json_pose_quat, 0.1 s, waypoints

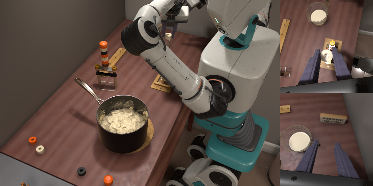R 432 -362 212, 55 -10 -83, -18 -98 0, 40. L 360 -76 280, 21 -39 -90, -88 -48 0, 28. Base. Camera -90 881 941, 38 -61 -69, -85 -53 0
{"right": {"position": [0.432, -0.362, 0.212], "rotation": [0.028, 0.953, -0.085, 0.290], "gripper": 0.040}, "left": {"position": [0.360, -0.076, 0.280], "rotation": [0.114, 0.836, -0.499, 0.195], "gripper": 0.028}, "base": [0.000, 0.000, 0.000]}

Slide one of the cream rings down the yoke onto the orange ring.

{"right": {"position": [0.433, -0.362, 0.212], "rotation": [0.027, 0.953, -0.086, 0.288]}, "left": {"position": [0.361, -0.075, 0.280], "rotation": [0.114, 0.836, -0.500, 0.197], "gripper": 0.000}, "base": [0.000, 0.000, -0.001]}
